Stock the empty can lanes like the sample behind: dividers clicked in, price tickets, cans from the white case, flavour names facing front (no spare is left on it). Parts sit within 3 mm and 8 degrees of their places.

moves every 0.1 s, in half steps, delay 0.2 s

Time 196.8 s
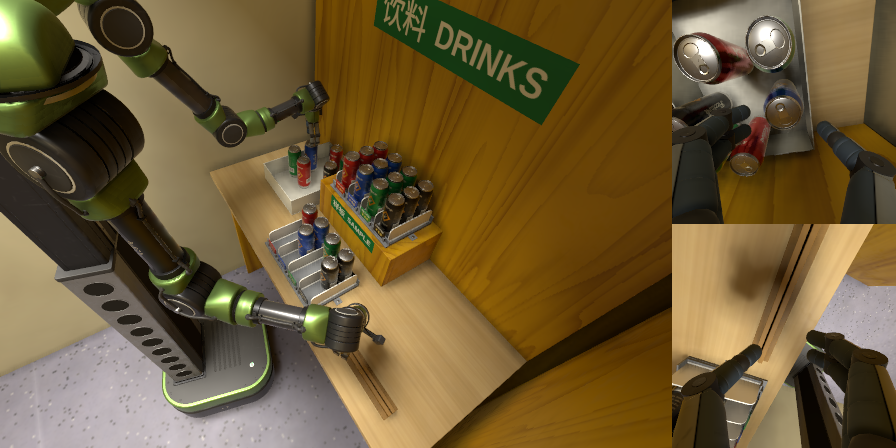C550 R523716331500600499452499412049t500467645i512532646m488533646e431661338 L488704542500600499471501596073t500546646i512456646m488456646e423650474

L498498498
hold
L497498496
hold
L497498496
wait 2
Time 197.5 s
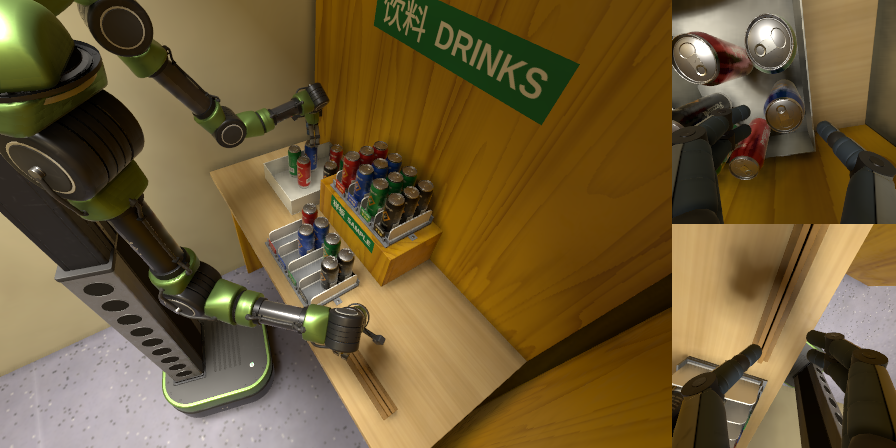C550 R523716331500600499452499412049t500467645i512532646m488533646e431661338 L488705541500600500472500596073t500546646i512456646m488456646e422650474

L498518498502494500500t500495500i500505500m500505500
L498536498502490500500
L498550498i500505500m500505500
L498550500t500495499i500505500m500505500
L498540498t500495500i500505500m500505500
L498528498t500495500i500505500m500505500
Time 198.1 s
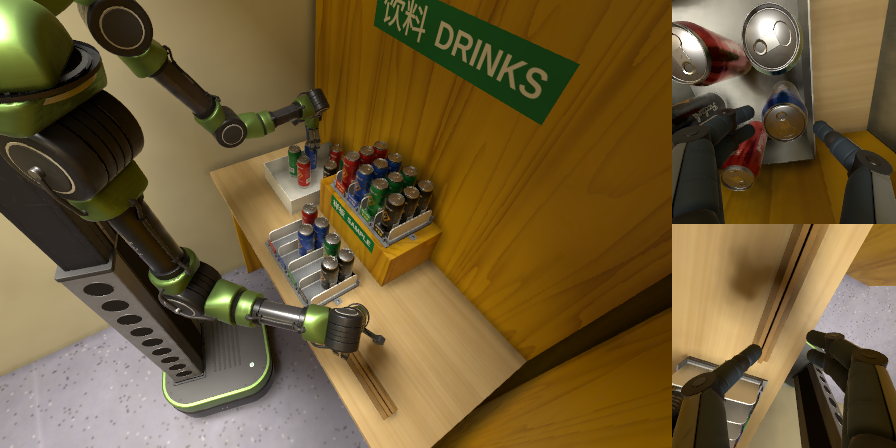C550 R523716331500600499452499412049t500467645i512532646m488533646e431661338 L488711541500600500468500595063t500541646i512460646m488461646e423650474

L498514498t500495500i500505500m500505500
L498506498500500500500t500499500i500505500m500505500
Lt500501500i500505500m500505500
Lt500496500i500502500m500502500
Lt500486497i500507499m500507499
Lt500478494i500512497m500512497
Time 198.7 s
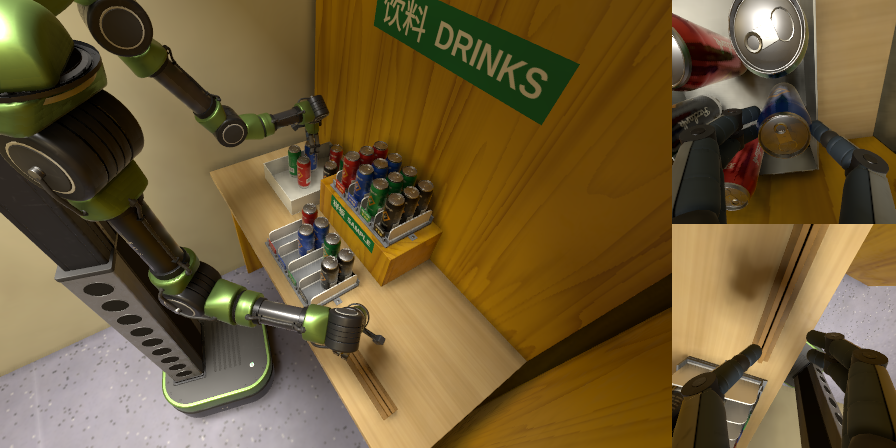C550 R523716331500600499452499412049t500467645i512532646m488533646e431661338 L488716541500600500467500595052t500537646i512467646m488468646e423650474

Lt500478494i500515497m500515497
Li500517496m500517496
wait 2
L498472500
L498440500
L500398500
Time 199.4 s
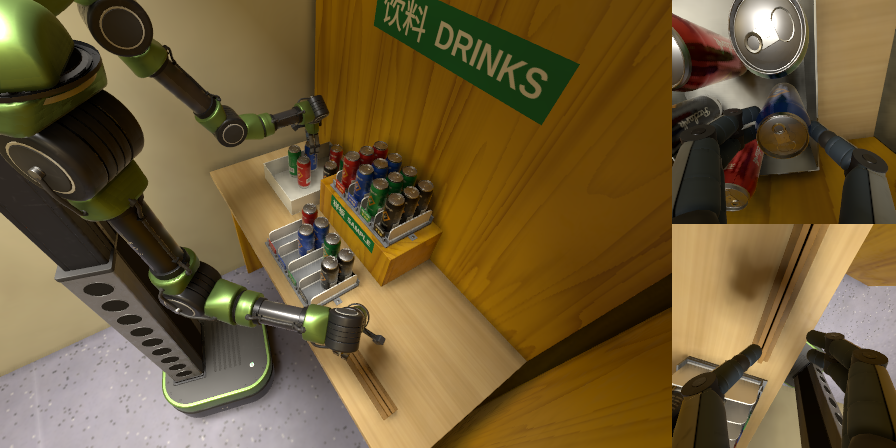C550 R523716331500600499452499412049t500467645i512532646m488533646e431661338 L488716541500600500467500595049t500533645i512467646m488468646e423650474

L498368498
L498350498
L498346498
L497362494
L494386489500498500500
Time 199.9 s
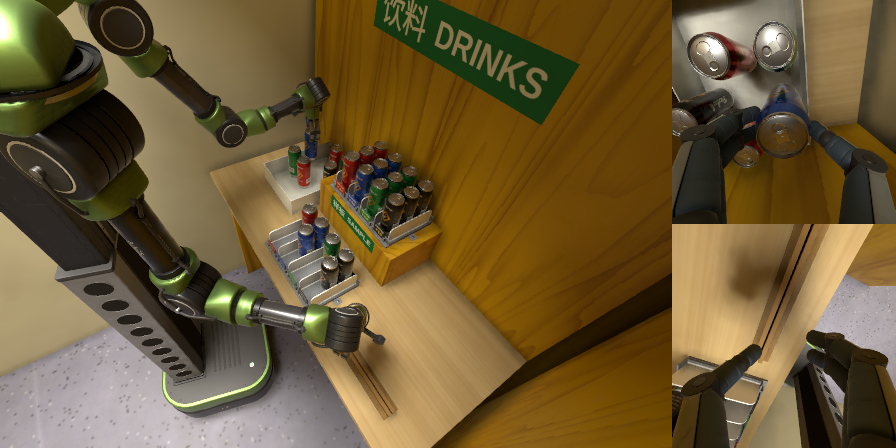C550 R523716331500600499452499412049t500467645i512532646m488533646e431661338 L488696541500600500467500595049t500533645i512467646m488468646e423650474

L488420476500486500500
L479448459502470498500
L468472435508454486500
L458486414516442473500
L450496399524434451500
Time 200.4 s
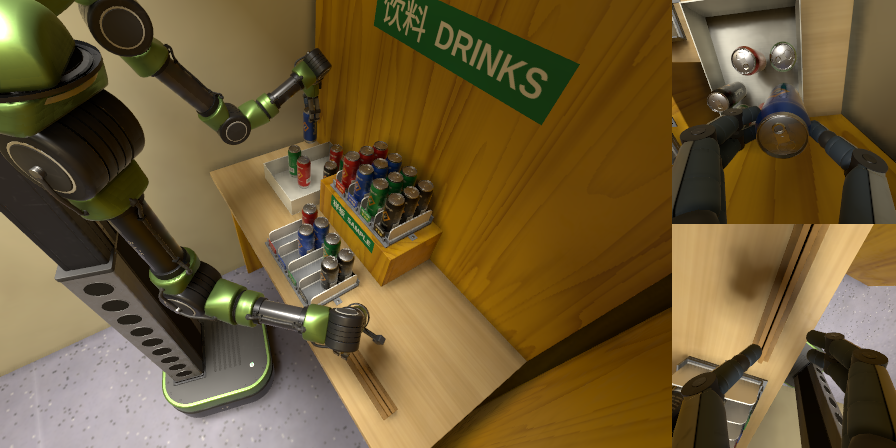C550 R523716332500600499452499412049t500467645i512532646m488533646e431661338 L486674538501600501461499592049t500533645i512467646m488468646e426648475

L444500392529432432500
L439500385524430419500
L436500381515430412500
L433498376495430412500
L434500369476432413500
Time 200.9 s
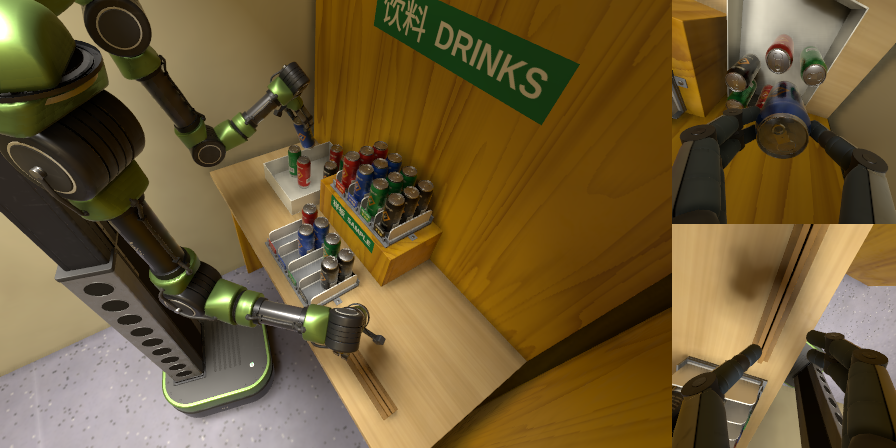C550 R523716331500600499452499412049t500467645i512532646m488533646e430661338 L477673518532592524425509565049t500533645i512467646m488468646e405659457

L439500362453434419500
L447500359435438428500
L463498358417444442500
L482498361406450452500
L502498362398454465500
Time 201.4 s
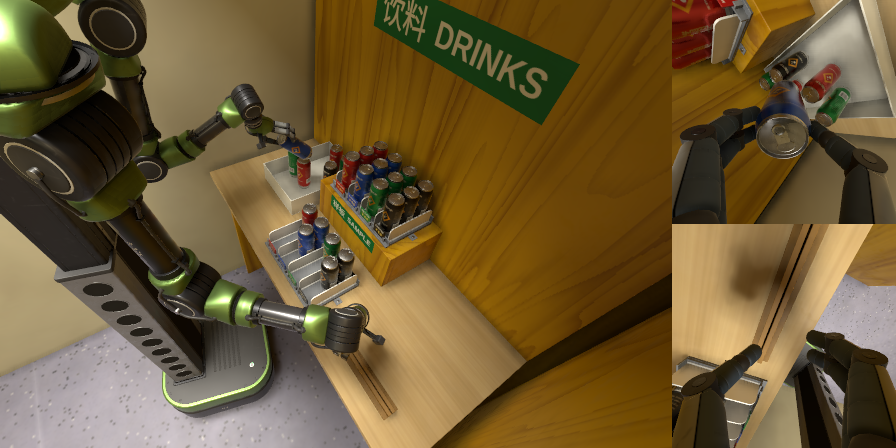C550 R523716331500600499452499412049t500467645i512532646m488533646e431661338 L466673490565567536425564517049t500533645i512467646m488468646e368660441

L516498361393456480500
L524496362394454496500
L529494365397452514500
L531494367407446535500
L532492370420442555500
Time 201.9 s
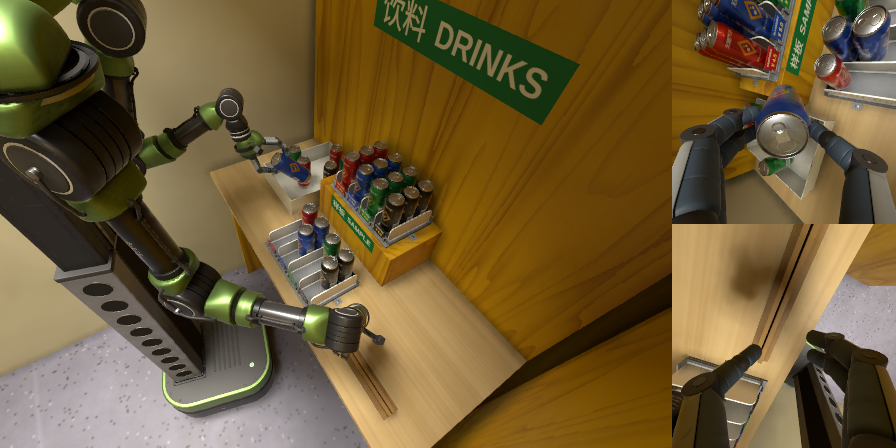C550 R523716331500600499452499412049t500467645i512532646m488533646e431661338 L465673460572569514449564442049t500533645i512467646m488468646e359658438

L533492374439438570500
L531492379457436581500
L532492385475434579500
L530494391491436575500
L524498408498442555500
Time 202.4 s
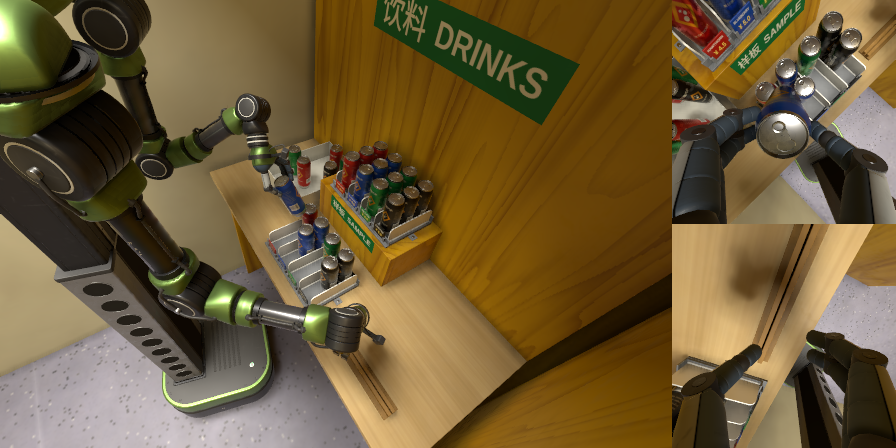C550 R523716331500600499452499412049t500467645i512532646m488533646e431661338 L471673433538593496474507404049t500533645i512467646m488468646e379662447

L516508428500452535500
L508532454501468516500
L501558471
L498590488
L499610496
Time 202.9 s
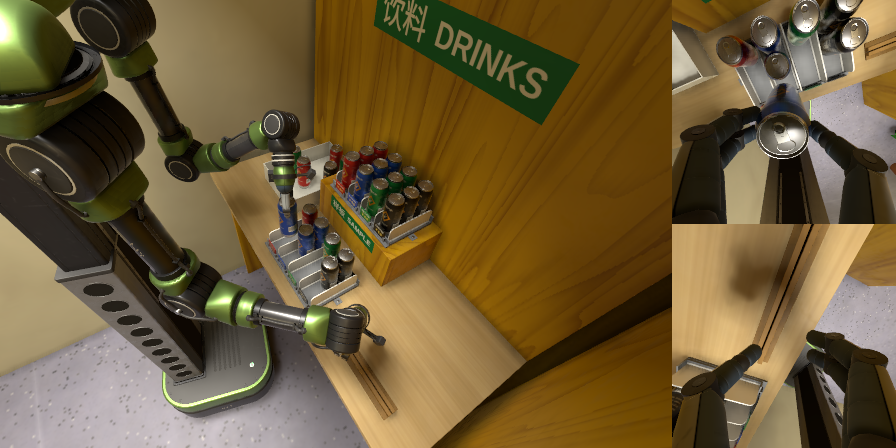C550 R523716331500600499452499412049t500467645i512532646m488533646e431661338 L476675414500600500513500401049t500533645i512467646m488468646e398661445

L500616500
L498606500
L496586501
L496566501
L496538501
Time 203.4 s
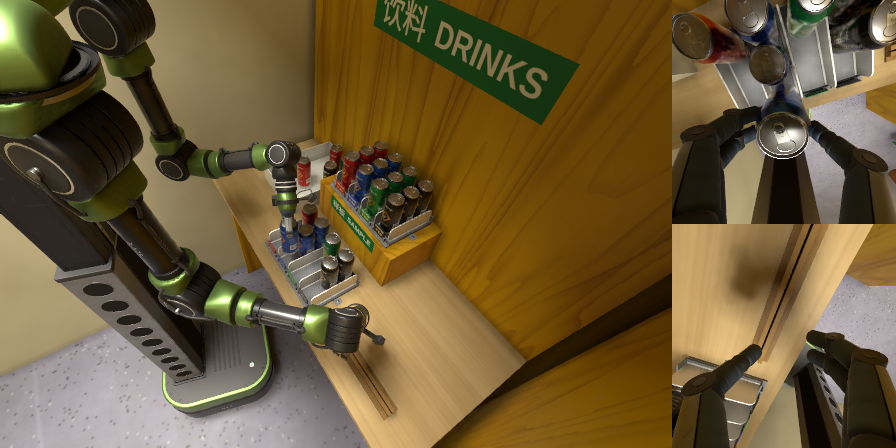C550 R523716331500600499452499412049t500467645i512532646m488533646e431661338 L476697412499600500515500401049t500533645i512467646m488468646e391662446

hold
L498502502
hold
hold
L498496500
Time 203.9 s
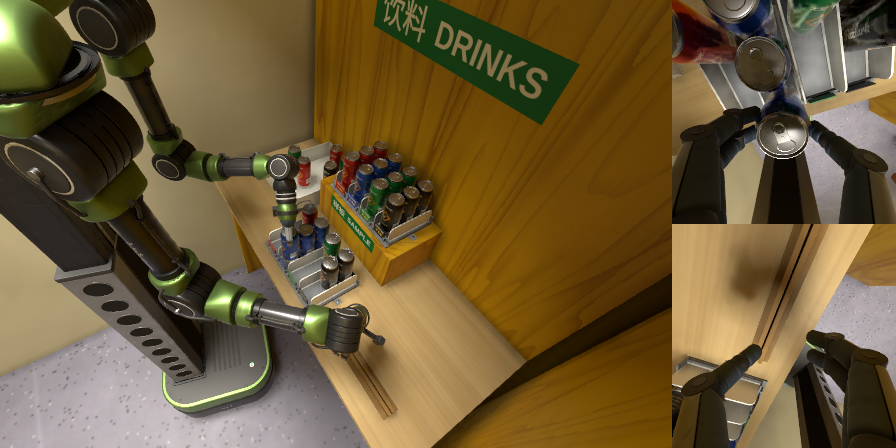C550 R523716331500600499452499412049t500467645i512532646m488533646e431661338 L476706412500600500515500401049t500533645i512467646m488468646e389662446

L498500502
L501508504
L501518506
L501528504
L500530502
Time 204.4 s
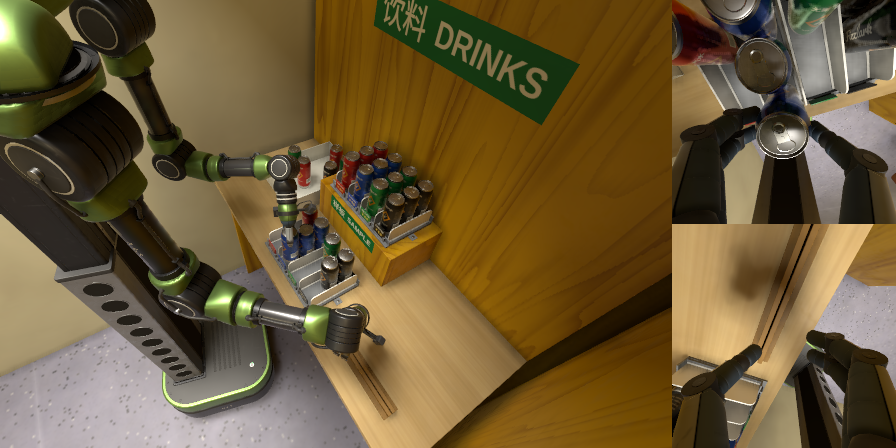C550 R523716331500600499452499412049t500467645i512532646m488533646e431661338 L476707413500600500515500401049t500533645i512467646m488468646e389662446

L498528500
L498520500
hold
hold
hold
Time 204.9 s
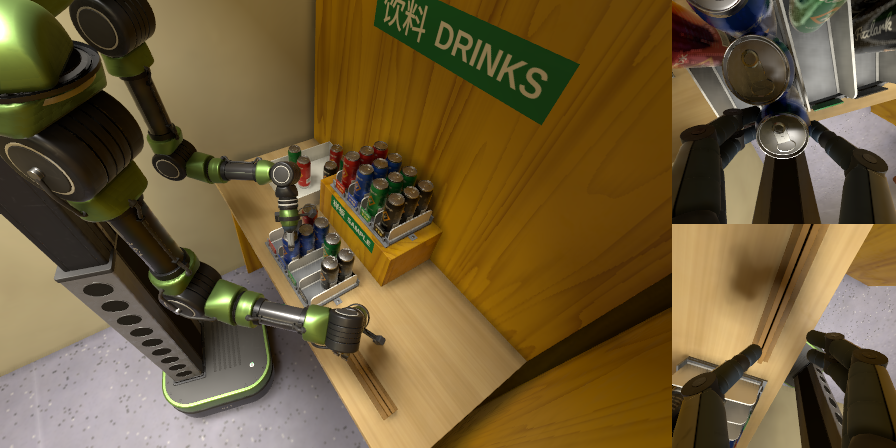C550 R523716331500600499452499412049t500467645i512532646m488533646e431661338 L476714413500600500515500401049t500533645i512467646m488468646e389662446

L498502502t500485497i500513497m500513497
L498504502t500495499i500505499m500505499
L498502502t500501500i500499500m500499500
L496496501t500502500i500498500m500498500
L496478501t500502500i500496500m500496500
L498452502500498500500t500503500i500495500m500496500
L499424506500494500500t500510500i500491500m500490500
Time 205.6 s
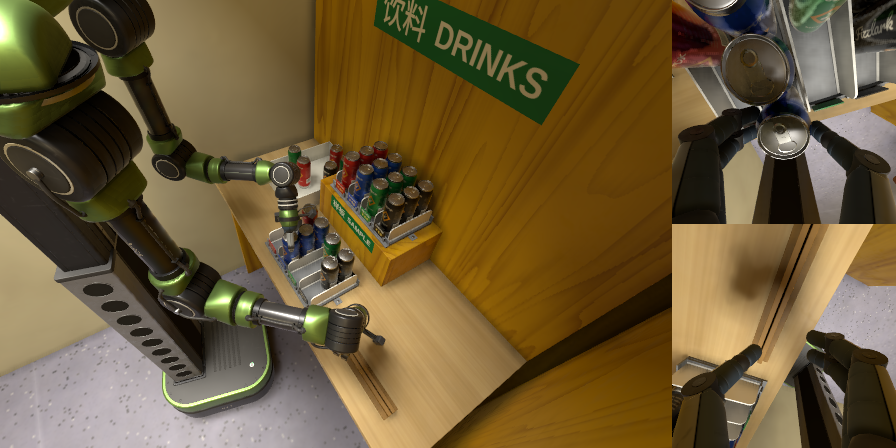C550 R523716331500600499452499412049t500467645i512532646m488533646e431661338 L476713413500600500515500401053t500536645i512466646m488466646e389662446

L503406516500488500500t500510500i500492500
L508404533500484500500t500506500
L516414556500480500500
L527432587500472500500
L538448613500464500500t500500501
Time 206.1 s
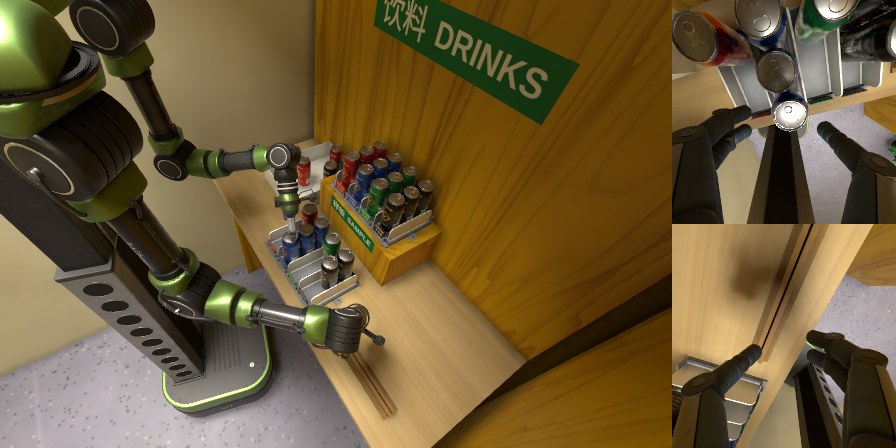C550 R523716331500600499452499412049t500467645i512532646m488533646e431661338 L477697416500600500522500402073t500546645i512456646m488456646e390662446

L546468634500460500500
L550482646502460500500
L551492651502462500500
L549498652502464500500
L551498651502466500500
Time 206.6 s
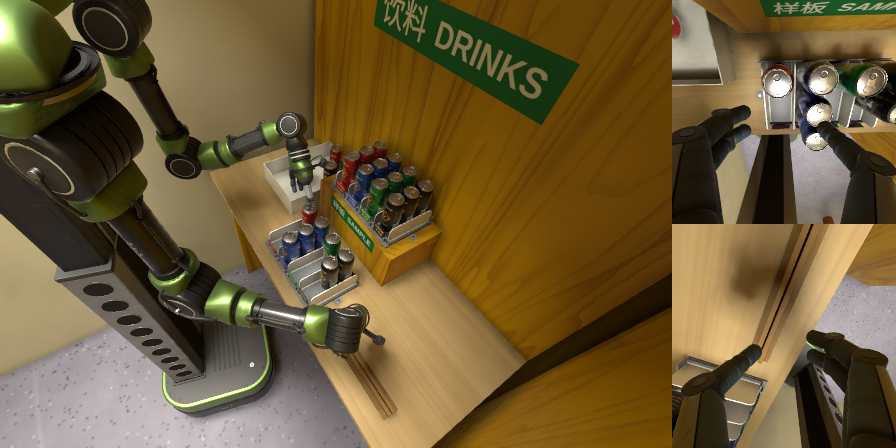C550 R523716331500600499452499412049t500467645i512532646m488533646e431661338 L487688442500600499547499412073t500546646i512456646m488456646e396661448

L551500651502468500500
L551500653502468500500
L551500653502466500500
L551504651502458500500
L550510646502452500500
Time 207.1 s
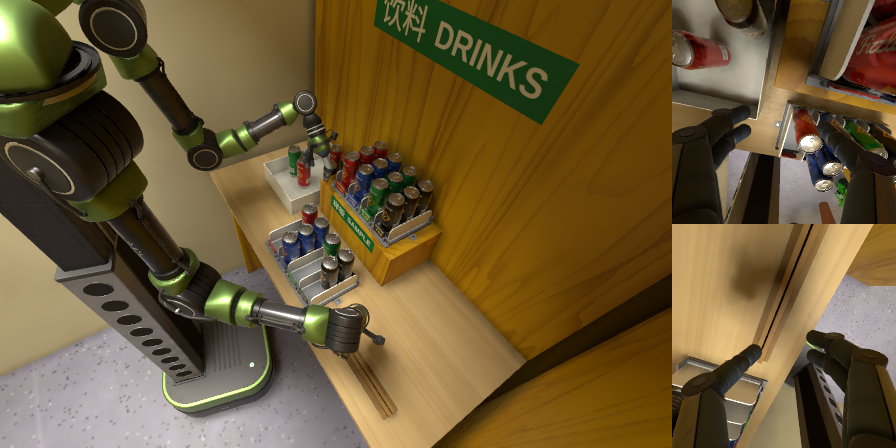C550 R523716331500600499452499412049t500467645i512532646m488533646e431661338 L498688474500600499567500426073t500546646i512456646m488456646e408659455

L543524630502460500500
L536536611502472498500
L524552579502482498500
L515562550502486498500
L508564523
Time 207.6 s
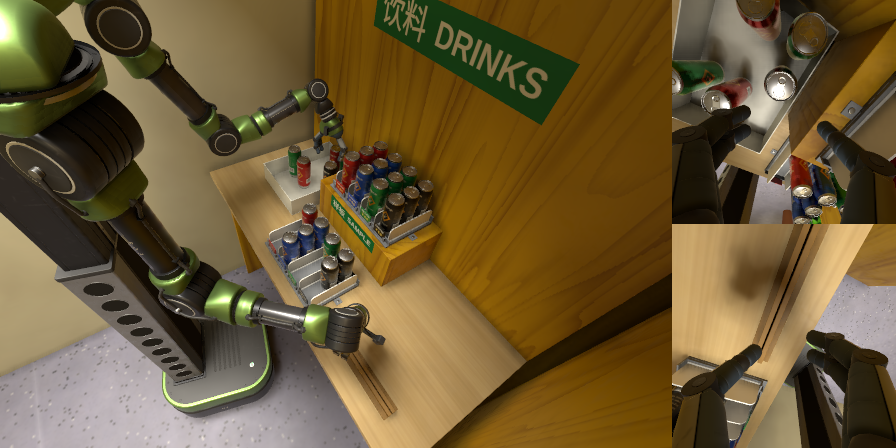C550 R523716331500600499452499412049t500467645i512532646m488533646e431661338 L508693503500600499585500447073t500546646i512456646m488456646e419653467

L501556508
L500536500502498500500
hold
L498504498
hold
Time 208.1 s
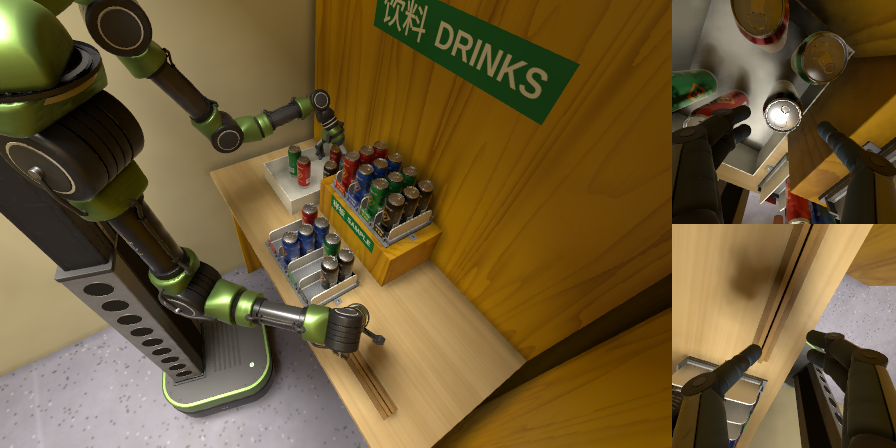C550 R523716331500600499452499412049t500467645i512532646m488533646e431661338 L509704507500600500587500451073t500546646i512456646m488456646e421652470

hold
L498516498t500496500i500505500m500504500
L498536498t500495500m500505500
L498550498500502500500i500505500m500505500
L498550498t500495500i500505501m500505501
L498540498t500495500i500505500m500505500
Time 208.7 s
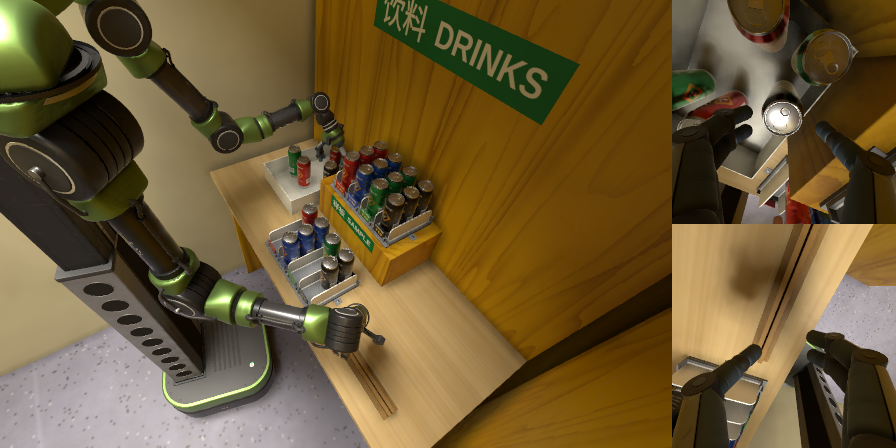C550 R523716331500600499452499412049t500467645i512532646m488533646e431661338 L509707507500600500588500452067t500543646i512459646m488458646e421652469

L498528498t500495500i500505500m500505500
L498514498t500495500i500505500m500505500
Lt500495500i500505500m500505500
Lt500495500i500499500m500505500
Lt500496499i500503499m500503499
